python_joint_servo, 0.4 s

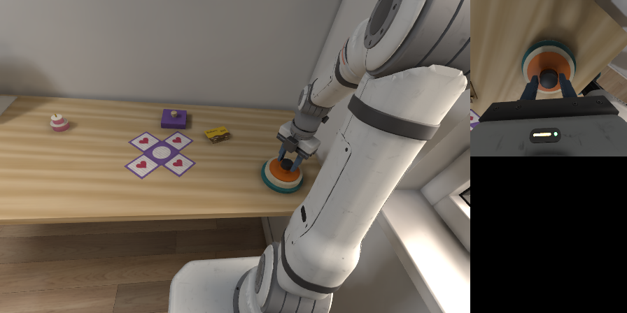R joints 18 8 129 0 43 35, 416 -117 70, 0 0 -100, -81 -59 0, 43. Torso joints 397. Camera -52 179 579, 68 -18 -71, -12 -98 14
arm.servo_j([0.321, 0.142, 2.247, 0.006, 0.752, 0.613])
arm.gripper.move(0.043)
torso.move(0.397)

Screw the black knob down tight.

arm.servo_j([0.321, 0.143, 2.247, 0.004, 0.749, -0.292])
